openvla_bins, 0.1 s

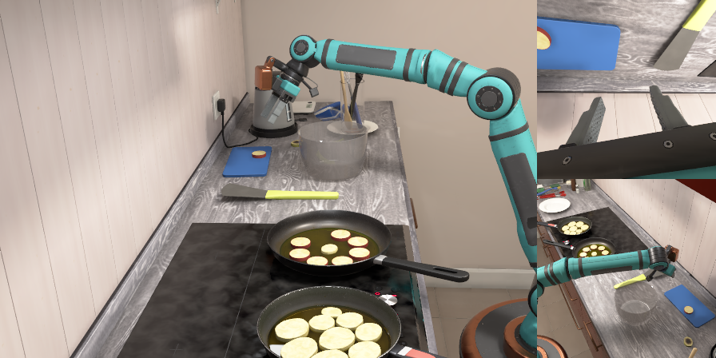R 0 -189 1930, -51 85 15, 30 34 -89, 60. Camera 717, -5 -93 -37

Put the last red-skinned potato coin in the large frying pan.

124 126 146 128 128 128 139
